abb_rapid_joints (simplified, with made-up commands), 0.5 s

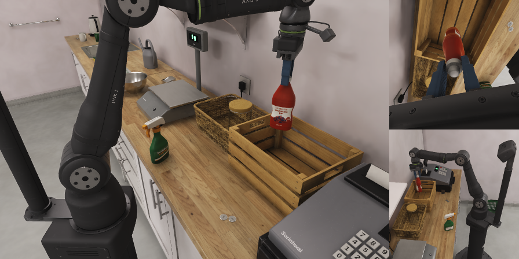R joints -21 29 58 0 92 46, 564 206 343, 0 0 -100, -42 -91 0, 27. Camera 357 -546 630, -7 86 -51, 100 6 -5
MoveAbsJ [-20.7,29.5,58.3,0.1,92.2,45.9], v10, fine, tool0;
g_MoveTo 26.7;

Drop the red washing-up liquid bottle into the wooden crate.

MoveAbsJ [-20.7,30.6,66.0,0.2,83.4,45.9], v150, fine, tool0;
g_MoveTo 23.7;
